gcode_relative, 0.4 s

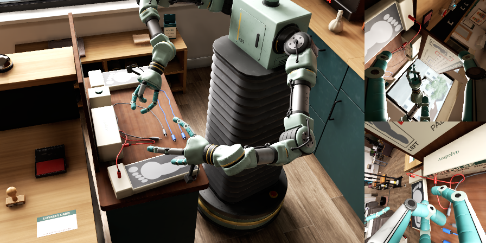R 612 10 171, 70 40 -60, -50 -33 -80, 33, tips 0 28 103, 19 11 146, -20 11 147. L 629 282 232, 44 -85 -29, 86 30 42, 142, tips 0 82 147, 71 -41 147, -71 -41 147. Base. Camera 1034 1024 1122, -38 -62 -68, -87 50 3

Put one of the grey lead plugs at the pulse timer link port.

T1 G91 G1 X0.3 Y-0.5 Z-0.2 A0.1 B0.0 C0.0 S33.4
T2 G91 G1 X0.2 Y-0.6 Z0.0
M100 (base) -15.0 -34.8 0.0
